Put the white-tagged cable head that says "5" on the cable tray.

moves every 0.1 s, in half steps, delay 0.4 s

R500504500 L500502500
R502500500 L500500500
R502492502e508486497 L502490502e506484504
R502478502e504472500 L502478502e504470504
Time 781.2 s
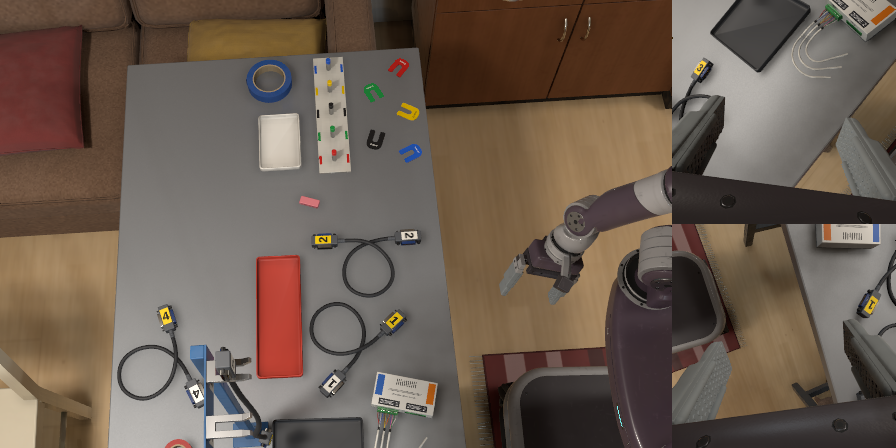C566 R586888384468590470405469508094e649786393 L558887284439573531575540553094e629791286

R500466500e502460500 L502466500e504458502
R500458500e510456497 L500456500e506452504
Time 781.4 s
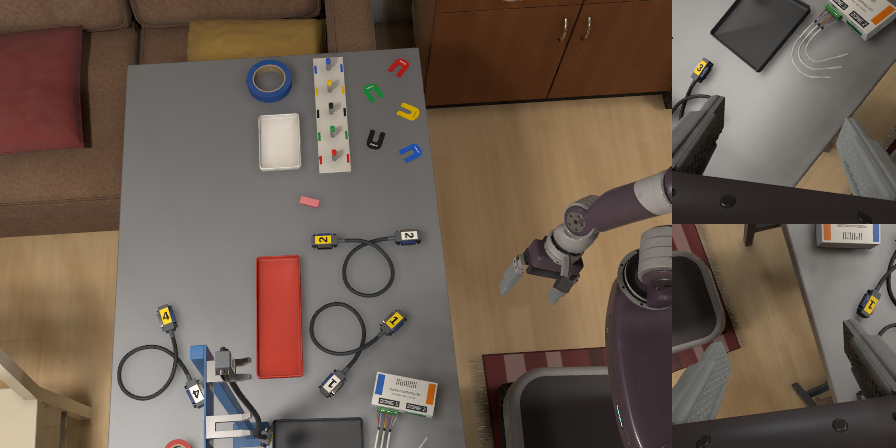C566 R586888384468590470405469508094e649786393 L558887284439573531575540553094e629791286

R500448500e518454497 L500446500e513448507
R500448502e516452497 L502448502e513448507
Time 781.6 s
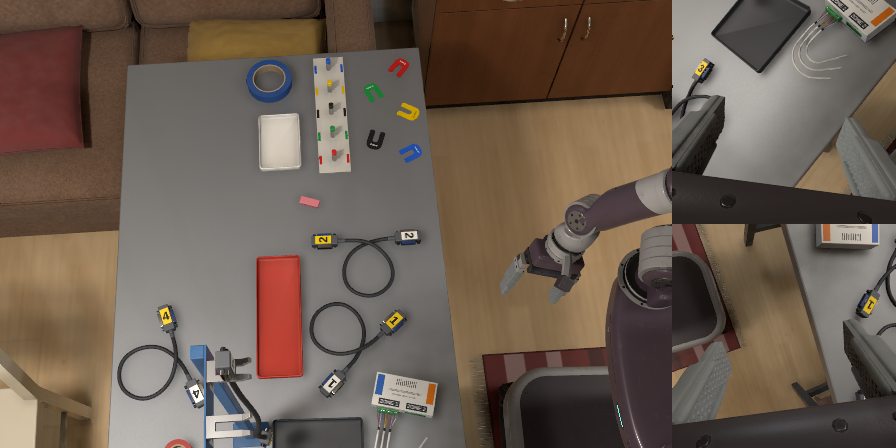C566 R587885385468590470405469508094e650783393 L558884284439573531575540553094e629789286

R500454502e508452497 L502456502e506450504
R500460500e504454500 L500460502e502452502
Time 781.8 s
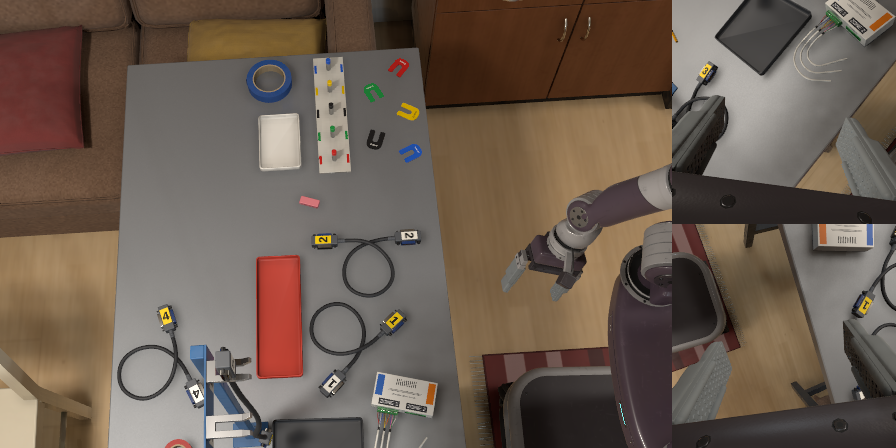C566 R586880384468590470405469508094e650779393 L558880284439573531575540553094e629784286

R500460500e504454500 L500460500e504452502
R500460500e506454500 L500460500e504452504
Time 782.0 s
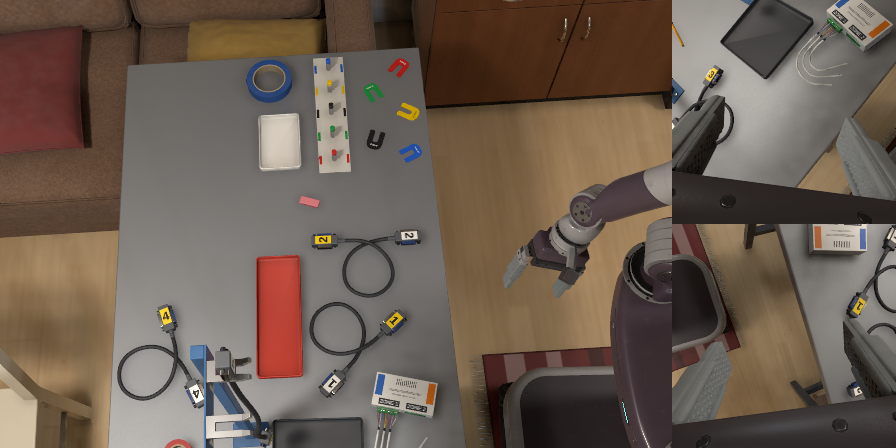C566 R587874384468590470405469508094e651774393 L558874284439573531575540553094e630779287

R502458502e508454497 L502456500e506452504
R502458502e508454497 L502456502e506450504
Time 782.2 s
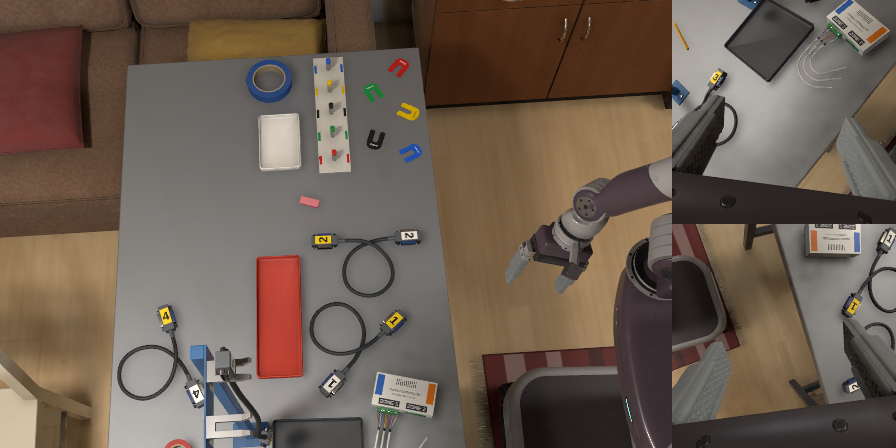C566 R587870384468590470405469508094e651769393 L558869284439573531575540553094e630774287

R500458500e508454497 L502456502e506452504
R500460500e504454500 L500460502e504454502
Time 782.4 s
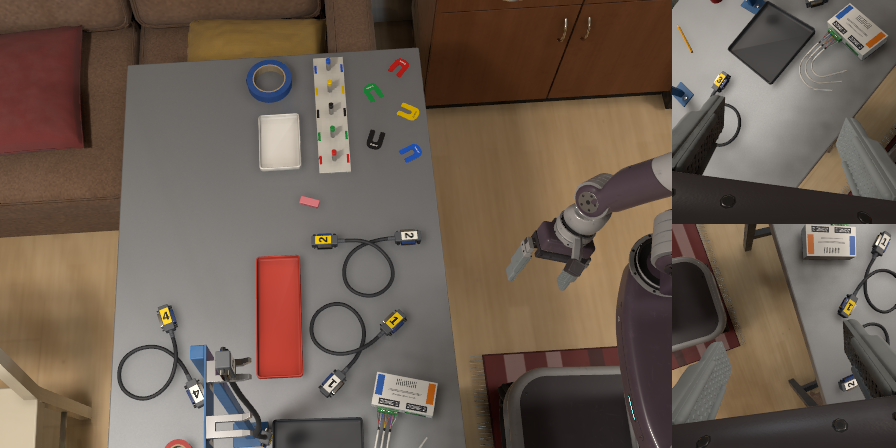C566 R586865384468590470405469508094e651765393 L558865284439573531575540553094e630770287

R500460500e504454500 L500460500e504452502
R500460502e506454500 L500460500e504452502
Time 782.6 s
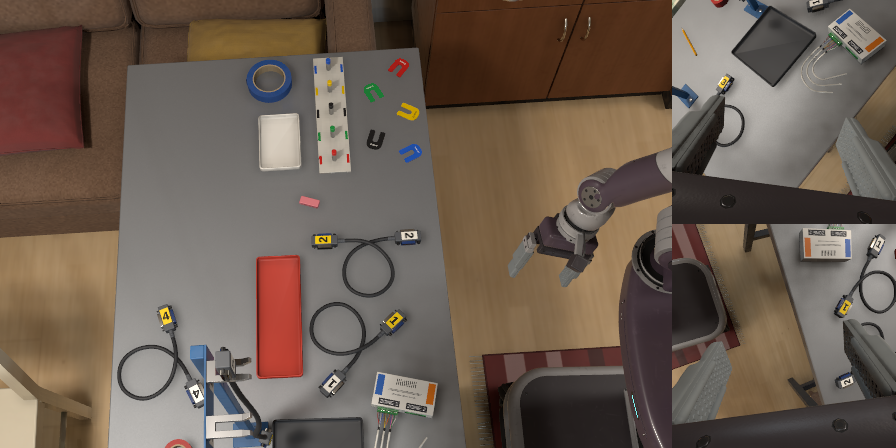C566 R587860385468590470405469508094e651760393 L558859284439573531575540553094e630765287

R500460502e506454500 L500458500e504452504
R502466500e500456500 L502466502e500456500
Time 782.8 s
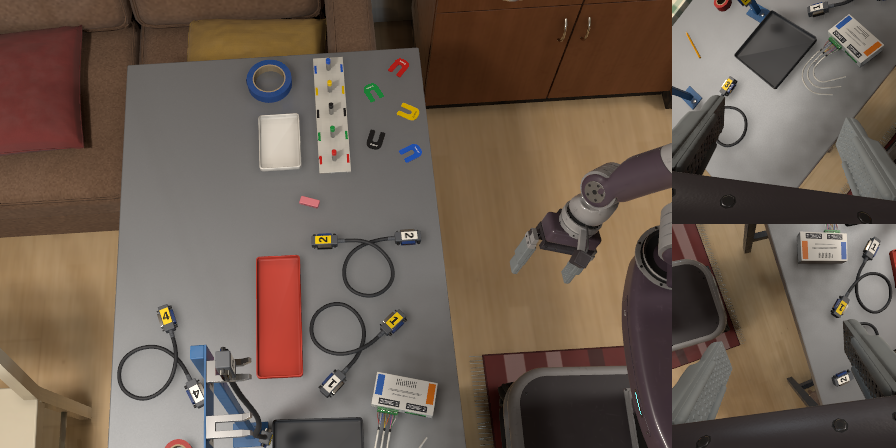C566 R587855384468590470405469508094e651755393 L558855284439573531575540553094e630760287

R502478500e496464500 L502478502e498464498
Re500480500 L500492500
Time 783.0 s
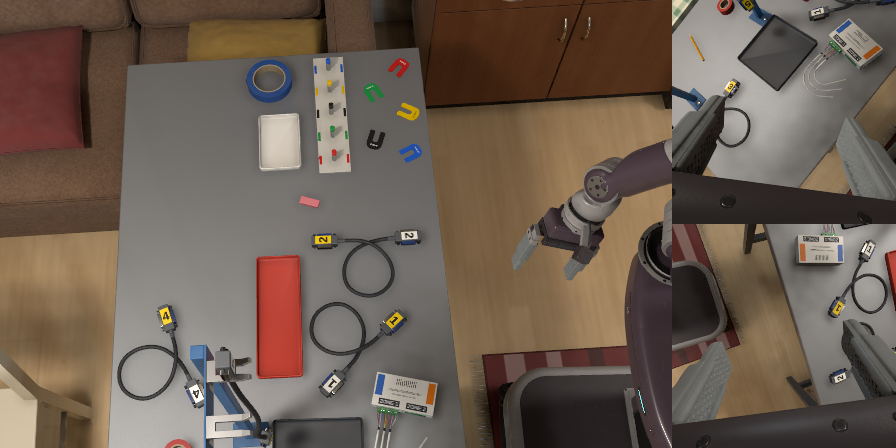C566 R586851384468590470405469508094e651751393 L558850284439573531575540553094e630755287

L500500500
R500502500
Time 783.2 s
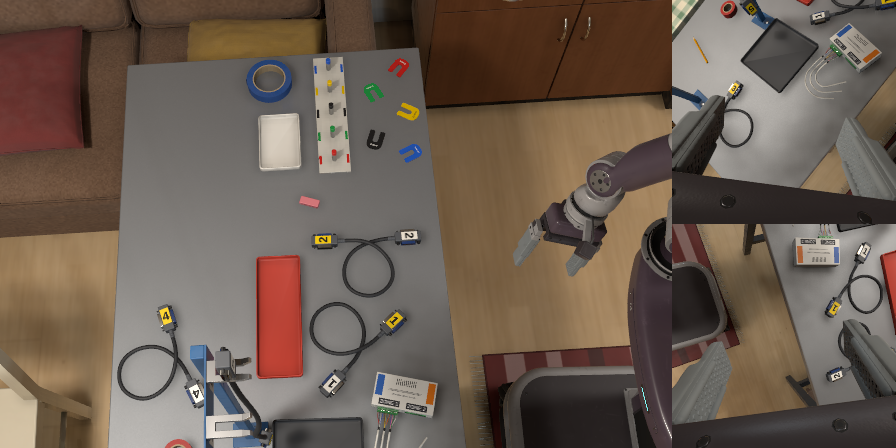C566 R587847384468590470405469508094e650746393 L558846284439573531575540553094e630751287

hold
hold
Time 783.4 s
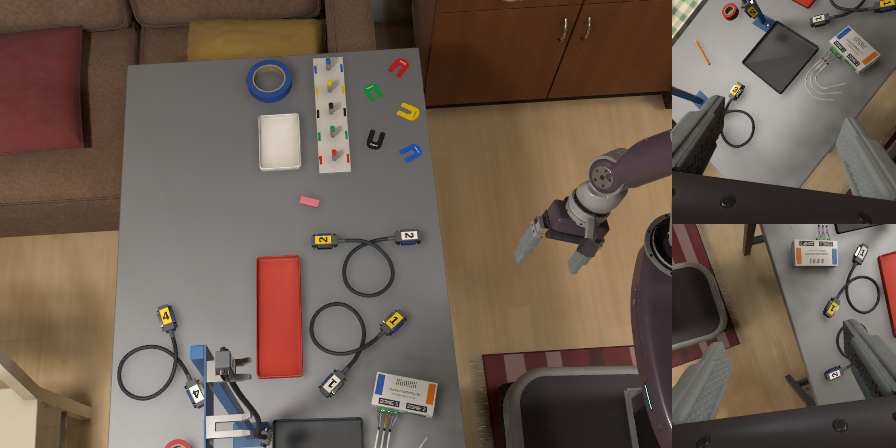C566 R587845384468590470405469508094e649743393 L558845284439573531575540553094e629749286

hold
B505503500
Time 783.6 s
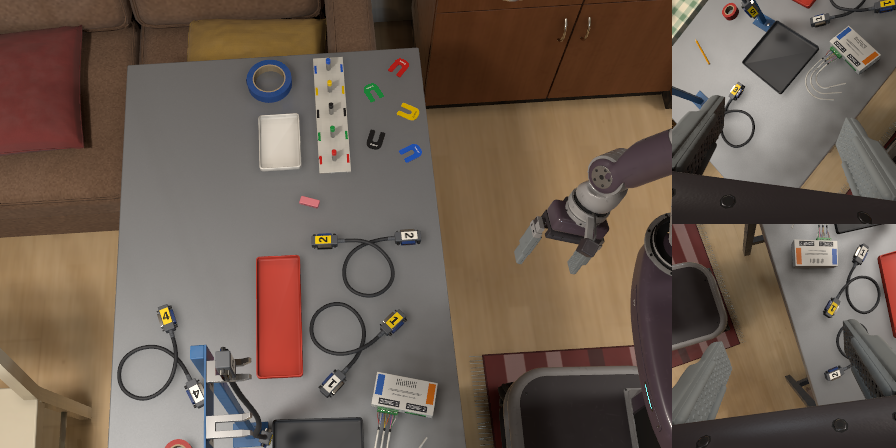C566 R586845384468590470405469508094e649744393 L558845284439573531575540553094e629749286

B515508500
B528514500
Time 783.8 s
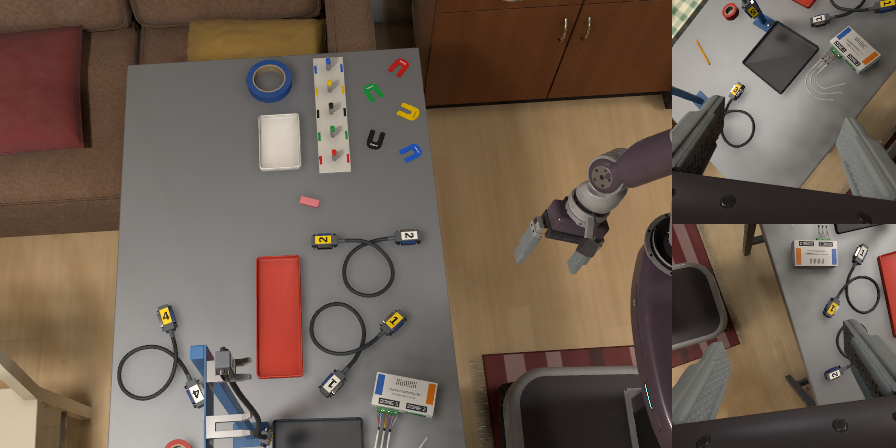C566 R586845384468590470405469508094e649744393 L558845284439573531575540553094e629749286

B540520500
B549525500
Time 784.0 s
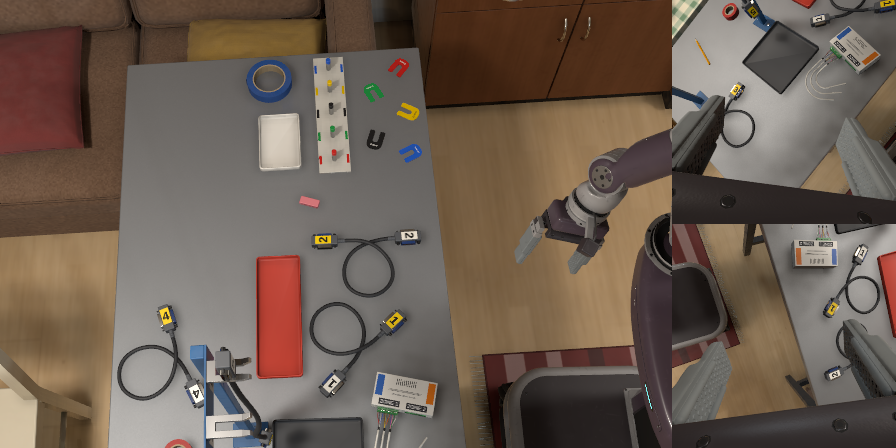C566 R586845384468590469405469508094e649744393 L558844284439573531575540553094e628749286

B554528500
B556529500
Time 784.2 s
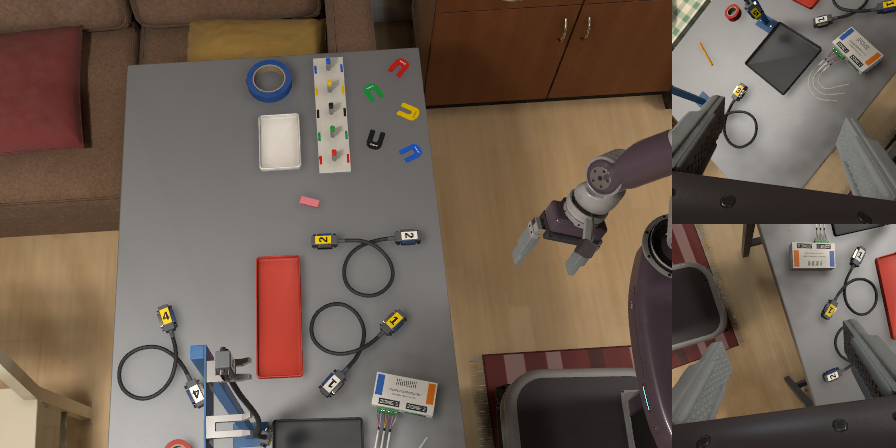C566 R582845382468589469405468508094e643744390 L554844281439573531575541553094e623749283

B554528500
B548524500
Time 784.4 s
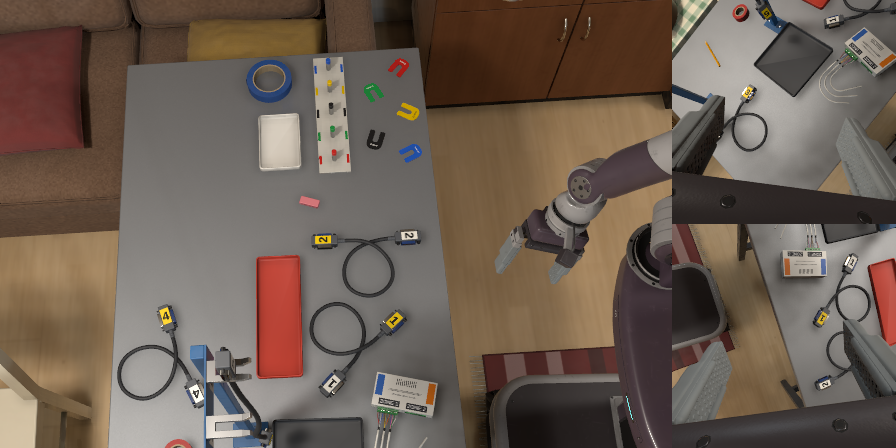C566 R571845376468590469405469508094e633744385 L543845276439573531575540553094e613749278

B539520500
B527514500
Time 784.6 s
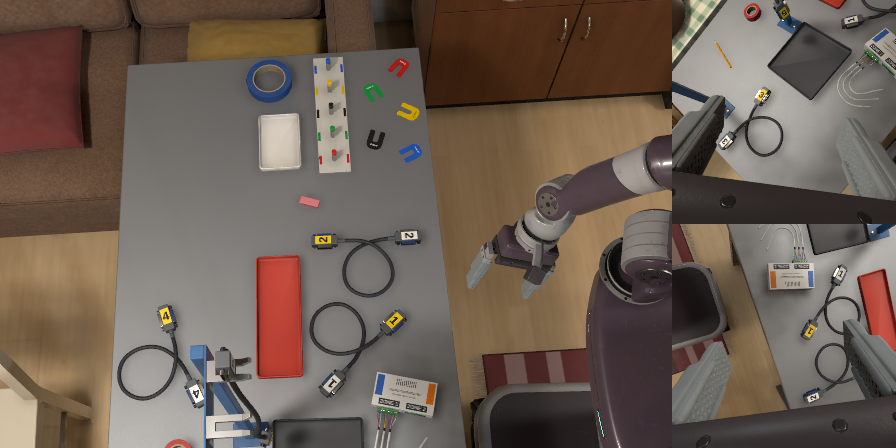C566 R557846368469590470405470508094e623744378 L529846268440573531575539553094e602749272

B514508500
hold
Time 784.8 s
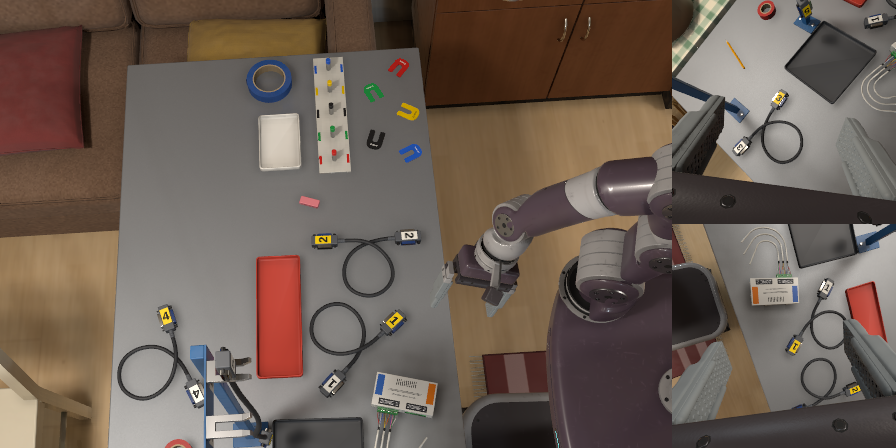C566 R544847363470590470405471508094e617744372 L515847263440574531576539553094e595748268

hold
hold
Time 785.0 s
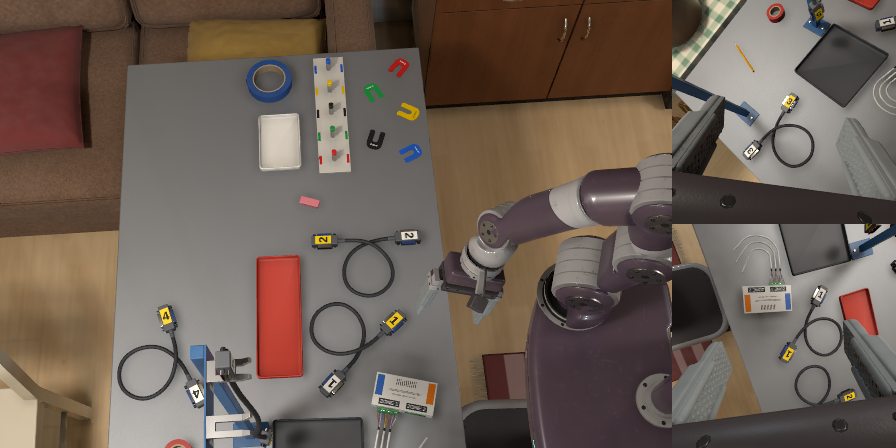C566 R542846361469590469405470508094e613744368 L514845260439573531575540553094e592747265

hold
hold
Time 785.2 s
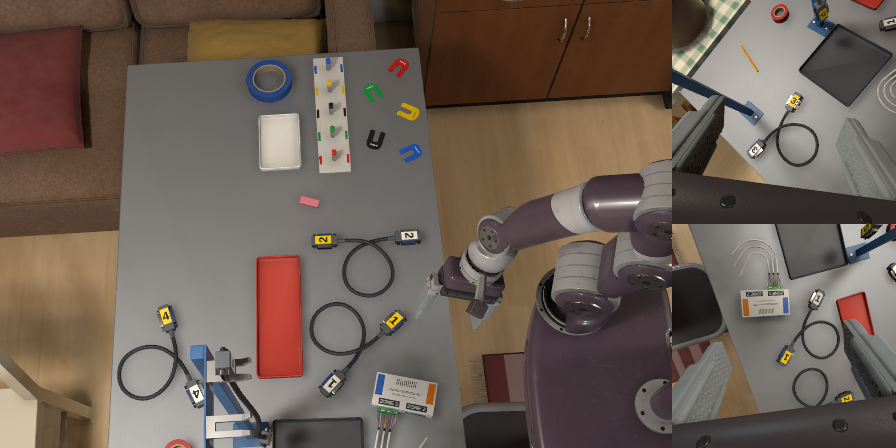C566 R541846359469590470405470508094e612744367 L513845259439573531575540553094e590747264

hold
hold
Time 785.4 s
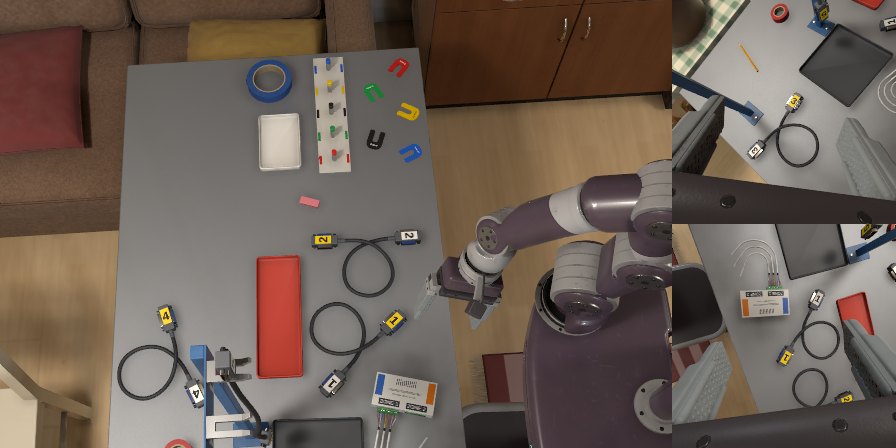C566 R541846360469590469405470508094e612744367 L513845260439573531575540553094e589747264

hold
hold
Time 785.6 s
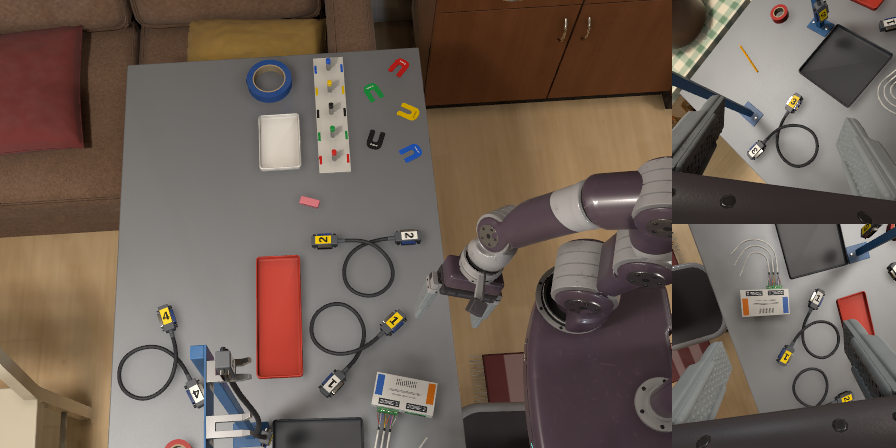C566 R542846360469590469405470508094e612744367 L513845260439573531575540553094e589747264

R494490494504492506500 L504502504
R481474485511484511497 L504502502
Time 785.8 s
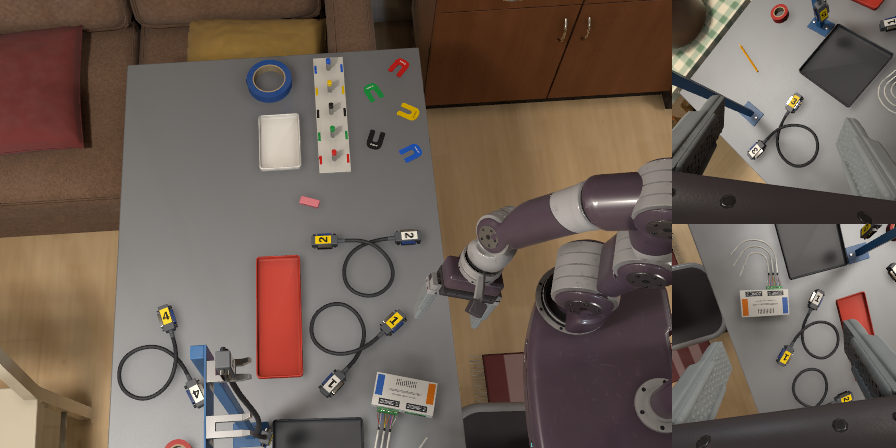C566 R541846360469590469405470508094e612744367 L513845259439573531575540553094e589747264

R464454477517474519500
R452436470522466526500
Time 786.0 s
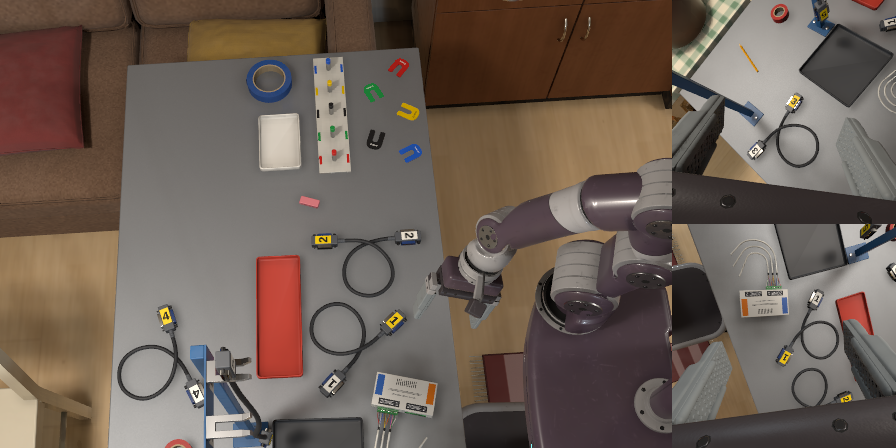C566 R541846360469590469405470508094e612744367 L513845260439573531575540553094e589747264

R443424464526458530500
R439418460528456532495
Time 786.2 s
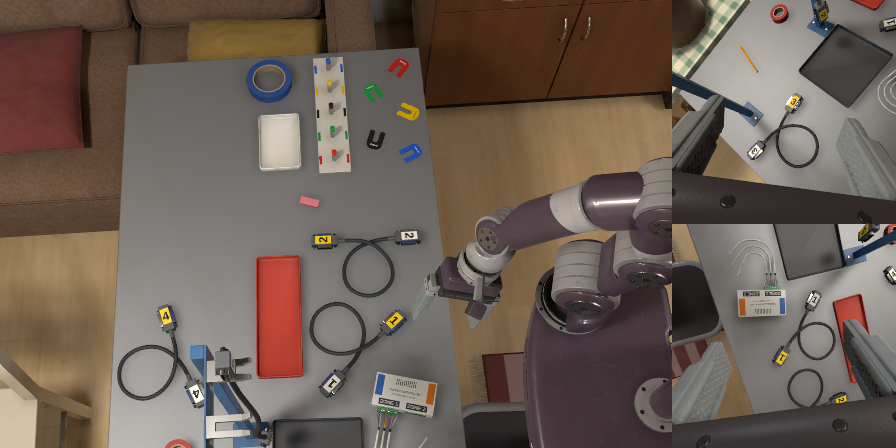C566 R539844358467590471406466502091e613744368 L513845260439573531575540553094e589747264

R439418457530456532500
R436418455532456532500
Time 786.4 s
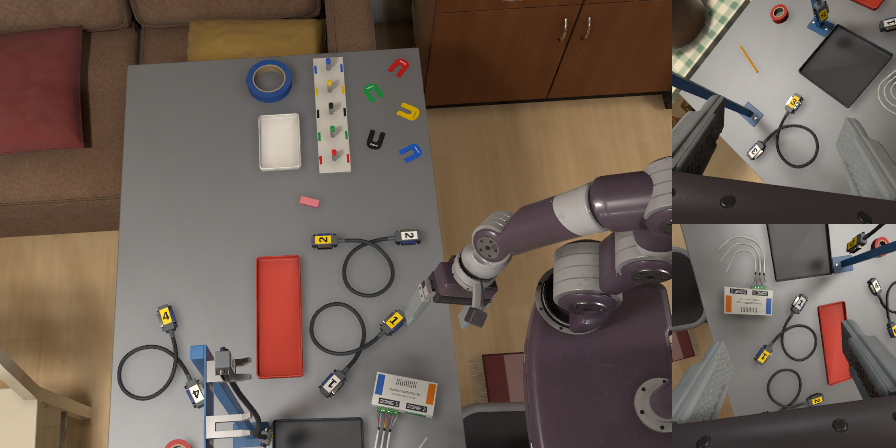C566 R534838355463589474410459488091e616744369 L513845260439573531575540553094e589747264

R436418453534456529500
R438418455536456527495
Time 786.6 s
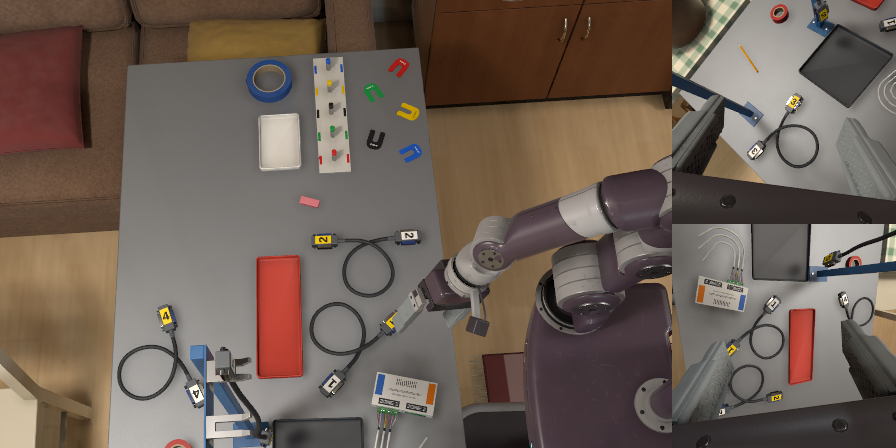C566 R528829351456587477419451469086e618743370 L513845260439573531575540553094e589747264

R440420454538458527500
R440420454540460527497
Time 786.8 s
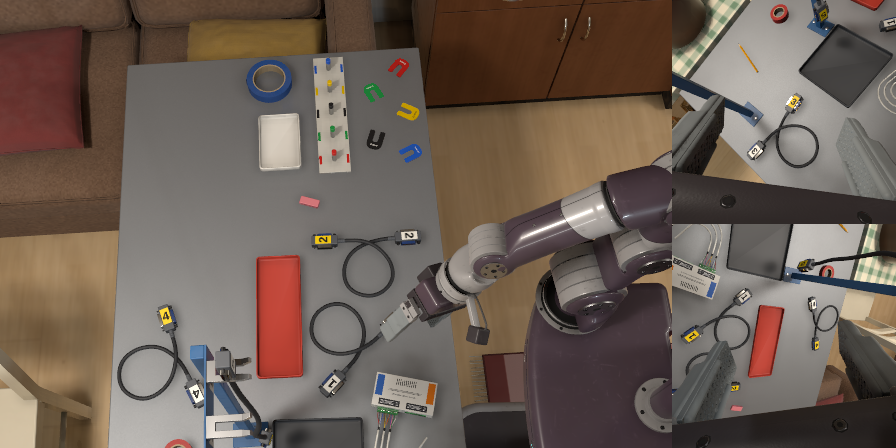C566 R521820347450584480431447451086e618743372 L513845260439573531575540553094e589747264

R438422455542462527500
R439424457540462525500
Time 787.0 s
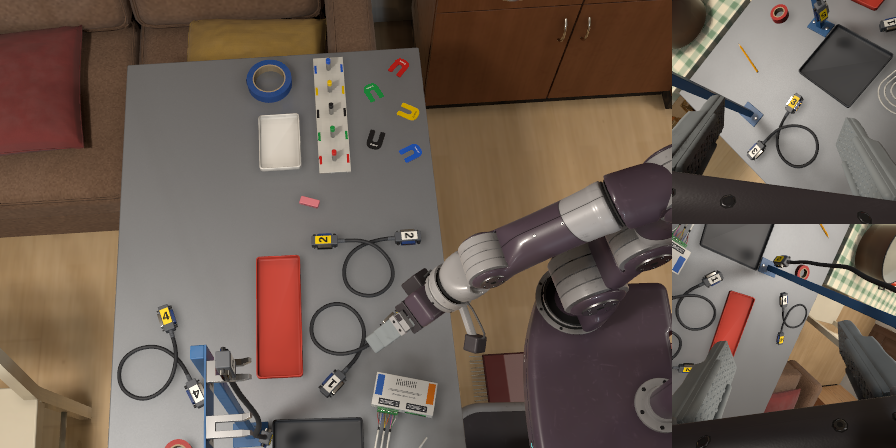C566 R514812342444581482445448435081e615742373 L513845260439573531575540553094e589747264

R435428457540464523500
R433436461538468521496
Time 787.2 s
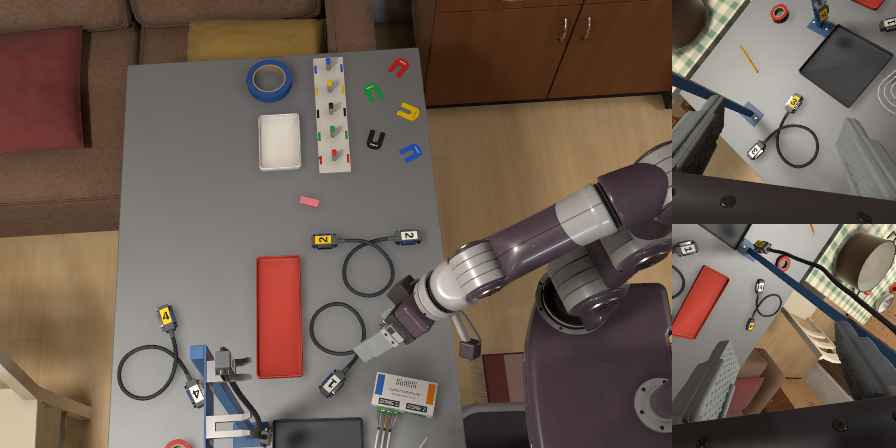C566 R507803337439577485461454421078e611742372 L513845260439573531575540553094e589747264

R429446467534474520500
R428454471531476518500
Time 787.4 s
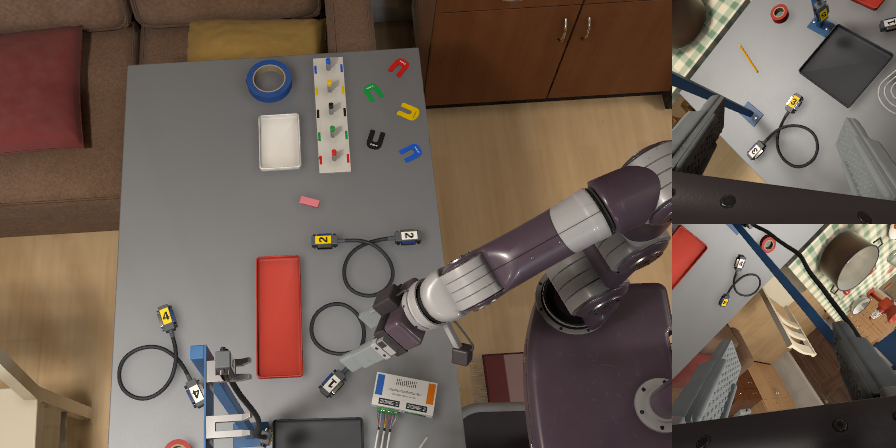C566 R500794333433573487476463410078e607741371 L513845260439573531575540553094e589747264

R428462475527480514500
R436470481523484512500
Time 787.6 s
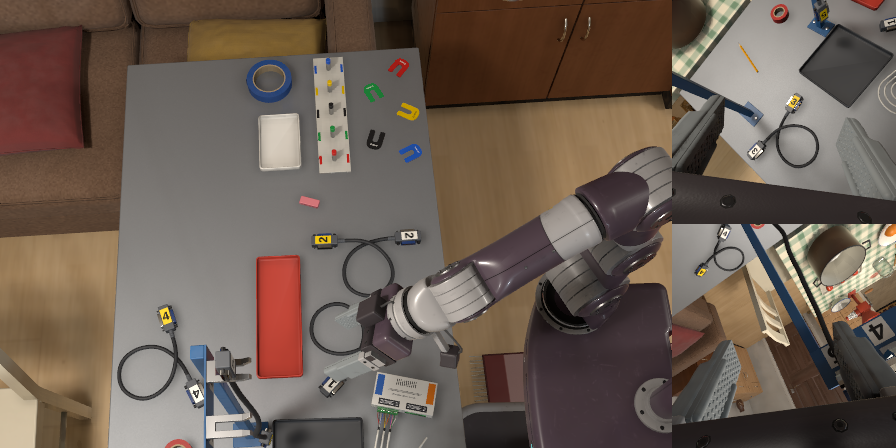C566 R493787329429570489490474404074e601741368 L513845260439573531575540553094e589747264

R449480486517490509500
R465488491513492507497
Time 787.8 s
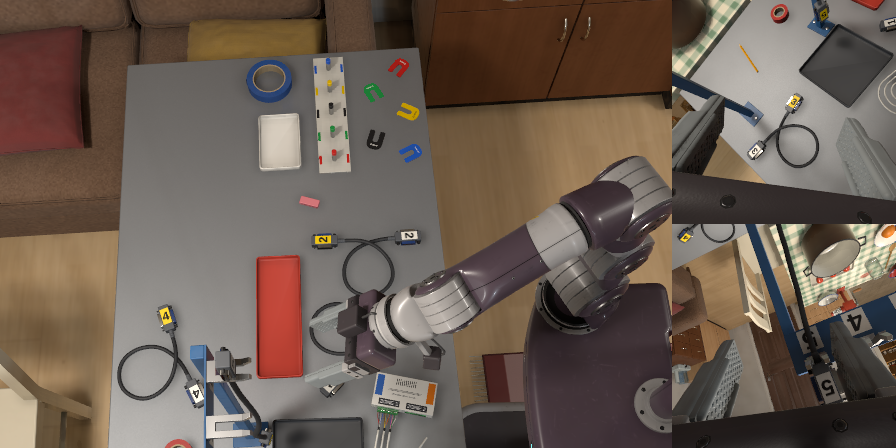C566 R485781325426566490499485401074e595742365 L513845260439573531575540553094e589747264

R486496497506496504497
hold
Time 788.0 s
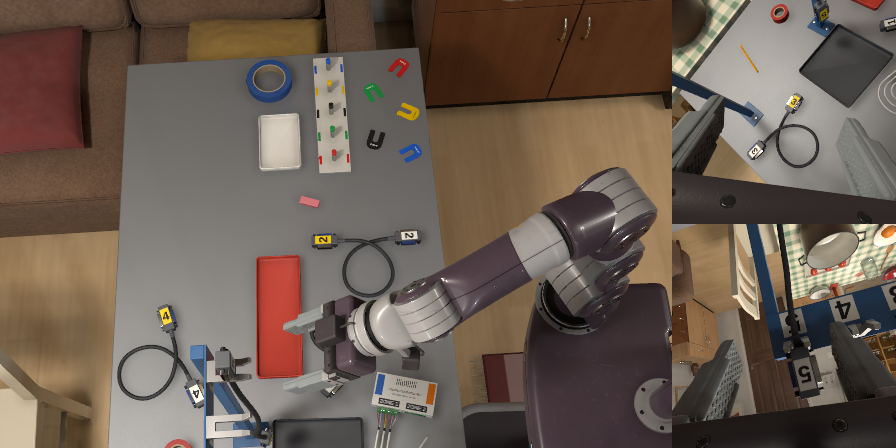C566 R478777323423564491506494400074e589743361 L512845260439573531575540553094e589747264

R506502502500500502500
R506504502
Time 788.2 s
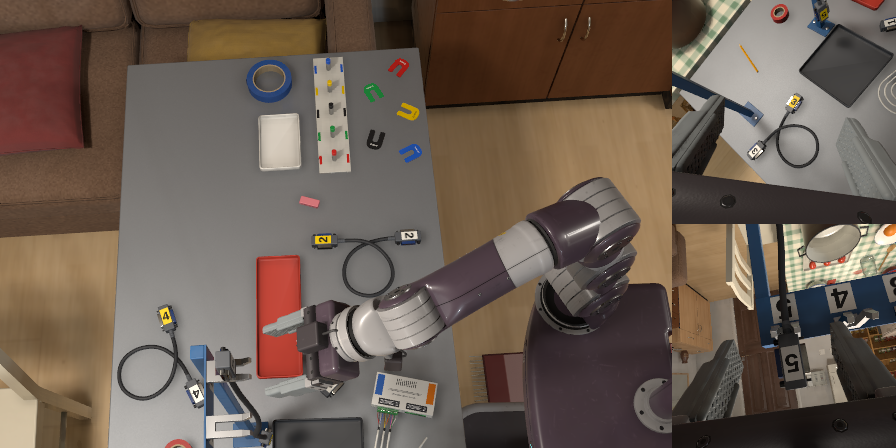C566 R473775321422562492509499400072e585744359 L512845260439573531575540553094e589747264

hold
hold
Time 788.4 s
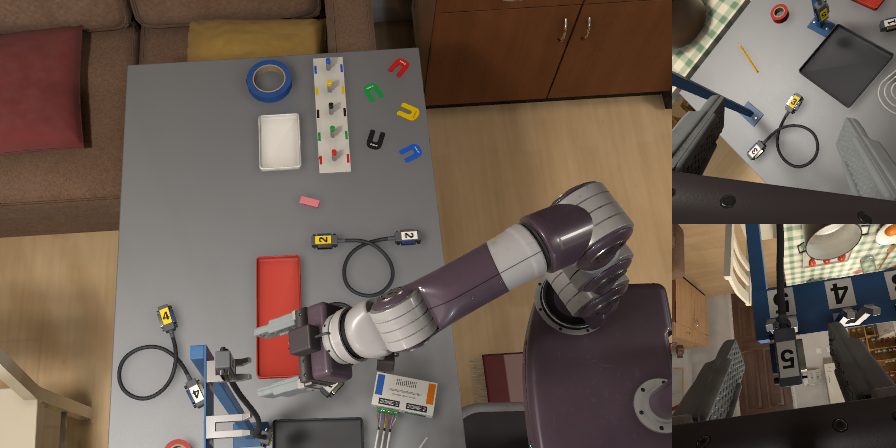C566 R473775321422562492510500400071e585744359 L512845260439573531575540553094e589747264

hold
hold
